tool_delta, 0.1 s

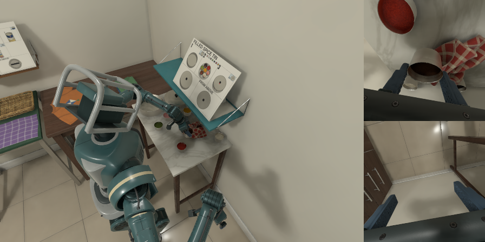R 143 880 265, 14 99 9, -51 0 86, 110. L 55 983 802, 45 89 6, -16 2 99, 61. Base. Camera 1084, 1 74 67, 100 -1 0

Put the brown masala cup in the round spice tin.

R500500500 L532548481501501502495
